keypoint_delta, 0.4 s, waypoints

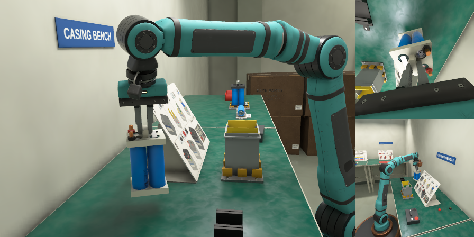R -89 188 743, -4 97 26, -99 0 -15, 14. Camera 403, -1 22 98, 100 4 0

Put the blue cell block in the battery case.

R570450538454500495489500480
